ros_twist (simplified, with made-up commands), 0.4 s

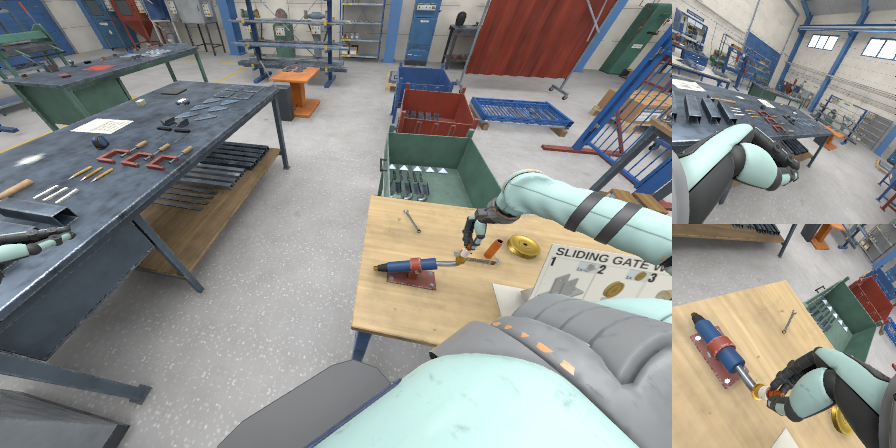R 225 -542 207, -32 19 -93, 80 -47 -37, 7, tips 13 29 104, 21 47 105, 6 50 106. L 522 256 380, 47 -83 -31, -87 -50 0, 0, tips 12 -34 104, 20 -40 105, 5 -41 105. Base. Head -29 46. Camera 68 -39 680, 60 -33 -72, -48 -88 0

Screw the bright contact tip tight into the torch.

right_twist: {linear: {x: -0.001, y: 0.000, z: 0.000}, angular: {x: 0.00, y: 0.00, z: -1.29}}
right_gripper: {position: 0.000}
right_thumb: {thumb_x: 0.000, thumb_y: 0.000, thumb_z: 0.000}
right_index: {index_x: 0.000, index_y: 0.000, index_z: 0.000}
right_middle: {middle_x: 0.000, middle_y: 0.000, middle_z: 0.000}
left_twist: {linear: {x: 0.000, y: -0.001, z: 0.000}, angular: {x: 0.00, y: 0.00, z: 0.00}}
left_gripper: {position: 0.000}
left_thumb: {thumb_x: 0.000, thumb_y: 0.000, thumb_z: 0.000}
left_index: {index_x: 0.000, index_y: 0.000, index_z: 0.000}
left_middle: {middle_x: 0.000, middle_y: 0.000, middle_z: 0.000}
cmd_vel: {linear: {x: 0.000, y: 0.000}, angular: {z: 0.000}}
head: {pan: 0.00, tilt: 0.00}
